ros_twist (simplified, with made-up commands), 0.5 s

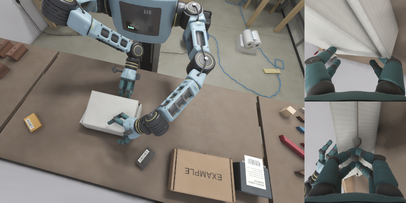R 459 0 893, 82 -5 -57, -57 3 -82, 0, tips 19 -4 130, 19 6 130, -19 5 131, -19 -4 129. L 625 17 886, 7 -71 -70, 64 57 -52, 80, tips 19 45 131, 19 -51 130, -19 -46 131, -19 45 131. Base. Camera 758 163 1489, -45 -4 -89, -19 98 6

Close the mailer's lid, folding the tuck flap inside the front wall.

right_twist: {linear: {x: -0.009, y: 0.000, z: 0.003}, angular: {x: 0.00, y: 0.00, z: 0.00}}
right_gripper: {position: 0.000}
right_thumb: {thumb_x: -0.001, thumb_y: -0.006, thumb_z: 0.002}
right_index: {index_x: 0.000, index_y: 0.006, index_z: 0.004}
right_middle: {middle_x: 0.000, middle_y: 0.005, middle_z: 0.006}
right_ring: {ring_x: 0.000, ring_y: -0.006, ring_z: 0.004}
left_twist: {linear: {x: -0.001, y: -0.001, z: -0.002}, angular: {x: 0.00, y: 0.00, z: 0.00}}
left_gripper: {position: 0.065}
left_thumb: {thumb_x: -0.001, thumb_y: -0.010, thumb_z: 0.000}
left_index: {index_x: 0.000, index_y: 0.009, index_z: 0.000}
left_middle: {middle_x: 0.000, middle_y: 0.014, middle_z: 0.000}
left_ring: {ring_x: 0.000, ring_y: -0.015, ring_z: 0.000}
cmd_vel: {linear: {x: 0.000, y: 0.000}, angular: {z: 0.000}}
